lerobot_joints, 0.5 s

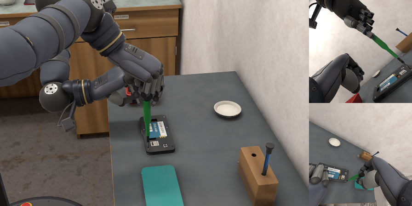R joints 42 48 -79 124 12 -81 84, 439 -163 1024, 3 -1 -100, 99 -10 3, 1, tips 15 37 124, 15 62 125, 7 45 63, -10 43 56, -22 42 51. L joints 14 -2 -84 64 -82 -92 103, 434 -49 961, 83 26 -49, -51 2 -86, 0, tips 21 -44 81, 17 -48 124, 6 -44 74, -10 -40 66, -23 -38 60. Torso joints 920. Base. Camera 509 -868 1489, -6 83 -56, 100 7 -1
{"right_j1.pos": 42.4, "right_j2.pos": 48.2, "right_j3.pos": -79.3, "right_j4.pos": 124.1, "right_j5.pos": 11.6, "right_j6.pos": -81.4, "right_j7.pos": 84.4, "right_grip.pos": 1, "right_thumb_x.pos": 15.3, "right_thumb_y.pos": 37.1, "right_thumb_z.pos": 124.2, "right_index_x.pos": 15.4, "right_index_y.pos": 61.5, "right_index_z.pos": 124.7, "right_middle_x.pos": 6.7, "right_middle_y.pos": 44.7, "right_middle_z.pos": 63.1, "right_ring_x.pos": -9.8, "right_ring_y.pos": 43.0, "right_ring_z.pos": 56.1, "right_little_x.pos": -21.8, "right_little_y.pos": 41.5, "right_little_z.pos": 50.9, "left_j1.pos": 14.3, "left_j2.pos": -2.3, "left_j3.pos": -84.0, "left_j4.pos": 63.9, "left_j5.pos": -81.7, "left_j6.pos": -92.1, "left_j7.pos": 103.0, "left_grip.pos": 0, "left_thumb_x.pos": 21.1, "left_thumb_y.pos": -44.0, "left_thumb_z.pos": 80.6, "left_index_x.pos": 17.2, "left_index_y.pos": -47.9, "left_index_z.pos": 124.4, "left_middle_x.pos": 6.1, "left_middle_y.pos": -43.7, "left_middle_z.pos": 74.1, "left_ring_x.pos": -10.2, "left_ring_y.pos": -40.4, "left_ring_z.pos": 66.4, "left_little_x.pos": -22.6, "left_little_y.pos": -38.3, "left_little_z.pos": 60.1, "t1.pos": 919.9, "forward.pos": 0.0, "left.pos": 0.0, "turn_left.pos": 0.0}

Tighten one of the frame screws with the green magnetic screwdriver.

{"right_j1.pos": 41.4, "right_j2.pos": 43.9, "right_j3.pos": -78.3, "right_j4.pos": 122.7, "right_j5.pos": 10.3, "right_j6.pos": -91.0, "right_j7.pos": 92.4, "right_grip.pos": 0, "right_thumb_x.pos": 17.7, "right_thumb_y.pos": 54.9, "right_thumb_z.pos": 117.4, "right_index_x.pos": 18.7, "right_index_y.pos": 42.6, "right_index_z.pos": 117.8, "right_middle_x.pos": 6.7, "right_middle_y.pos": 44.8, "right_middle_z.pos": 63.1, "right_ring_x.pos": -10.0, "right_ring_y.pos": 42.4, "right_ring_z.pos": 55.7, "right_little_x.pos": -21.2, "right_little_y.pos": 40.8, "right_little_z.pos": 51.5, "left_j1.pos": 14.3, "left_j2.pos": -2.3, "left_j3.pos": -84.0, "left_j4.pos": 63.7, "left_j5.pos": -81.7, "left_j6.pos": -92.0, "left_j7.pos": 103.1, "left_grip.pos": 0, "left_thumb_x.pos": 21.1, "left_thumb_y.pos": -43.9, "left_thumb_z.pos": 80.6, "left_index_x.pos": 16.8, "left_index_y.pos": -47.8, "left_index_z.pos": 125.0, "left_middle_x.pos": 5.9, "left_middle_y.pos": -43.9, "left_middle_z.pos": 74.8, "left_ring_x.pos": -9.9, "left_ring_y.pos": -40.3, "left_ring_z.pos": 66.1, "left_little_x.pos": -22.6, "left_little_y.pos": -38.4, "left_little_z.pos": 60.0, "t1.pos": 920.0, "forward.pos": 0.2, "left.pos": -0.1, "turn_left.pos": 0.0}
